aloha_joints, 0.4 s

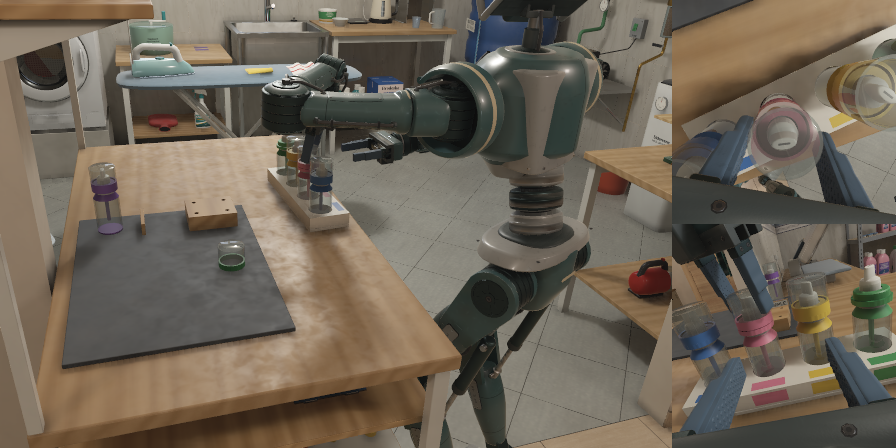R joints 48 32 -80 111 -12 -10 -115, 421 104 125, 38 92 -8, 92 -39 -1, 70. L joints 93 56 -89 119 -100 92 93, 431 241 149, 19 11 -98, 51 -86 1, 53. Torso joints 418. Base. Camera -602 1170 639, 64 -63 -44, -69 -72 3
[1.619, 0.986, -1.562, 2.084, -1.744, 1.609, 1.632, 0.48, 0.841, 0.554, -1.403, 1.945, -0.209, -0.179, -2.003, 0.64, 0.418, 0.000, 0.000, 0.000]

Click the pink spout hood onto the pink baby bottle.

[1.592, 0.983, -1.575, 2.069, -1.766, 1.585, 1.623, 0.40, 0.844, 0.551, -1.405, 1.938, -0.206, -0.177, -2.001, 0.64, 0.417, 0.000, 0.000, 0.000]
